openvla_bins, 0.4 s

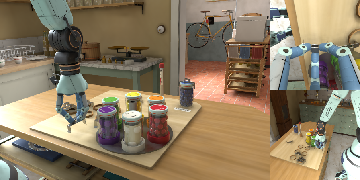R -190 90 734, 4 95 31, 89 -18 42, 15, tips 0 -18 146, 15 10 146, -9 6 144. Base. Camera 366, -4 -95 -30

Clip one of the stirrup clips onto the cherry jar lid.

134 70 108 129 140 131 0 128 129 127 128 126 128 129 127 127 128 128 128
